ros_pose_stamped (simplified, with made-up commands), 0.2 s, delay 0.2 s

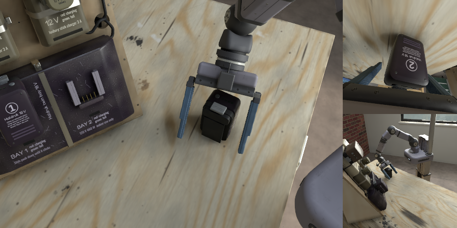R 376 133 909, -39 59 -71, -81 -59 -4, 128. Camera 41 528 1739, 44 -37 -82, -63 -78 1
pose: {position: {x: 0.3762, y: 0.1330, z: 0.9093}, orientation: {x: -0.828, y: 0.410, z: 0.332, w: 0.191}}
gripper: {position: 0.1280}

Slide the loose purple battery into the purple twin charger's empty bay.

pose: {position: {x: 0.3903, y: 0.1091, z: 0.9189}, orientation: {x: -0.813, y: 0.439, z: 0.328, w: 0.196}}
